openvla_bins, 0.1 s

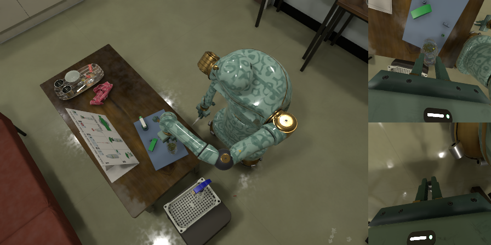R 133 -47 1908, -16 54 83, 66 68 -31, 11. L -73 84 1235, -2 41 91, 77 -57 27, 28. Base. Camera 1866, -4 -45 -89

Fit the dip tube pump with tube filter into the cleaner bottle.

128 128 128 128 128 128 0 143 126 129 129 129 130 0 128 128 128
